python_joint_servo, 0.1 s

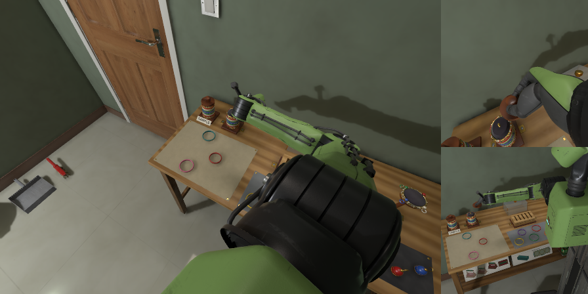R joints -5 55 97 -78 142, 461 -597 186, 65 -28 -71, -40 -91 -1, 11, tips 16 28 124, 16 65 125, 7 45 63, -10 43 56. Torso joints 770. Base. Head -46 54. Camera 100 -54 735, 41 -43 -80, -72 -69 0
arm.servo_j([-0.084, 0.958, 1.698, -1.370, 2.481])
arm.gripper.move(0.011)
arm.move_thumb(0.016, 0.028, 0.124)
arm.move_index(0.016, 0.065, 0.125)
arm.move_middle(0.007, 0.045, 0.063)
arm.move_ring(-0.010, 0.043, 0.056)
torso.move(0.770)
base.move(0.000, 0.000, 0.000)
head.move(-0.809, 0.934)

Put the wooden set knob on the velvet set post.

arm.servo_j([-0.086, 0.939, 1.625, -1.169, 2.386])
arm.gripper.move(0.000)
arm.move_thumb(0.018, 0.049, 0.118)
arm.move_index(0.019, 0.045, 0.118)
arm.move_ring(-0.010, 0.042, 0.056)
base.move(0.000, 0.000, 0.001)
head.move(-0.807, 0.934)
